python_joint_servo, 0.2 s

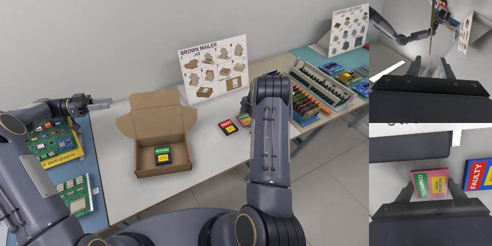R joints 10 63 -34 58 14 56 47, 578 -439 814, 0 0 -100, -98 -18 0, 80. L joints 21 57 -5 60 64 102 78, 578 198 1049, -2 -100 -1, 92 -1 -38, 44. Torso joints 537. Base. Head -10 52. Camera 48 -13 1544, 60 -11 -79, -17 -98 0
right.servo_j([0.179, 1.097, -0.586, 1.005, 0.247, 0.970, 0.828])
right.gripper.move(0.080)
left.servo_j([0.361, 1.001, -0.081, 1.042, 1.114, 1.783, 1.354])
left.gripper.move(0.044)
torso.move(0.537)
base.move(0.000, 0.000, 0.000)
head.move(-0.175, 0.906)

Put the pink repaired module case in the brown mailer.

right.servo_j([0.170, 1.080, -0.590, 1.010, 0.242, 0.984, 0.830])
right.gripper.move(0.076)
head.move(-0.177, 0.907)
